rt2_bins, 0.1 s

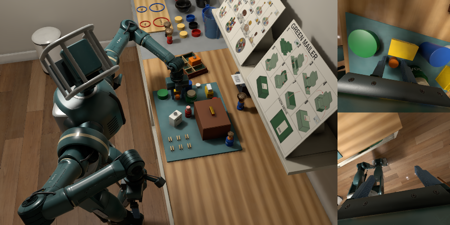R 259 -373 1119, 0 0 -100, 0 -100 0, 110. L 366 375 874, 0 0 -100, 97 23 0, 39. Base. Camera 430 -1031 2242, -6 68 -73, 100 4 -4

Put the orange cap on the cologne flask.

0 128 128 128 128 128 128 0 128 128 128 128 128 128 254 128 128 128
